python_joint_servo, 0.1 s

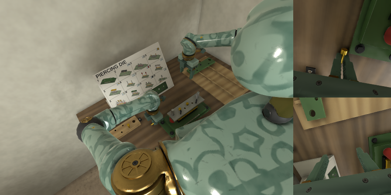R joints 88 22 -103 66 -115 88 -86, 564 -159 115, 0 0 -100, -97 -26 0, 68. L joints 66 30 -96 99 88 -89 26, 397 119 7, 0 0 -100, -96 -27 0, 6. Torso joints 389. Base. Camera -12 215 779, 60 -12 -79, -33 -94 -12
right.servo_j([1.543, 0.388, -1.796, 1.160, -2.007, 1.528, -1.499])
right.gripper.move(0.068)
left.servo_j([1.148, 0.532, -1.671, 1.733, 1.528, -1.560, 0.450])
left.gripper.move(0.006)
torso.move(0.389)
base.move(0.000, 0.000, 0.000)

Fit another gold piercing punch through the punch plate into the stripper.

left.servo_j([1.158, 0.549, -1.665, 1.743, 1.544, -1.568, 0.513])
left.gripper.move(0.000)
